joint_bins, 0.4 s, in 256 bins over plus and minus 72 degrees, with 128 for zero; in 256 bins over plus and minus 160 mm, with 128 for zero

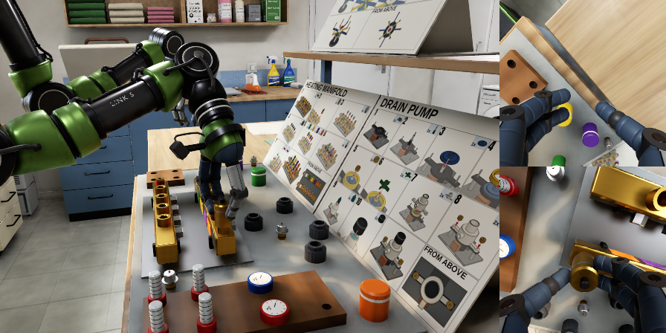R joints -21 9 101 -41 -104 -104, 510 -131 109, 0 0 -100, -39 92 0, 23, tips 0 -21 145, 12 20 147, -12 19 147. L joints 25 10 109 -12 -80 -163, 514 450 159, 0 0 -100, 72 70 -1, 28, tips 0 23 145, 12 -22 146, -12 -22 146. Torso joints 736. Base. Camera 404 -755 377, 23 93 -30, 97 -25 -2

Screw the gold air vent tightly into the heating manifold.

135 116 142 161 169 59 42 128 129 129 128 125 128 128 128 128 128 128 128 128 128 128 56 128 128 128 128 128 128 128 128 128 128 128 128 128
